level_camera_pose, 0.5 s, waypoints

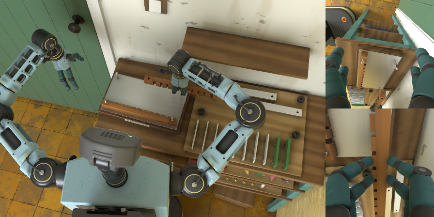R 42 1262 698, 5 99 12, 25 -13 96, 19, tips 19 -17 130, 19 18 131, -19 18 130, -19 -17 130. L -390 1224 742, 24 97 -2, 7 0 100, 112, tips 19 66 131, 19 -66 131, -19 -66 131, -19 66 131. Base. Camera 1409, -3 90 43, 100 3 0
R511816424505599512525487596019t500500500i500500500m500500500r500500500 L402806436524597498507500600112t500500500i500500500m500500500r500500500 B500500500

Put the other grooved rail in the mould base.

R476816439501600501529499596005t500525487i500460474m500461476r500539474
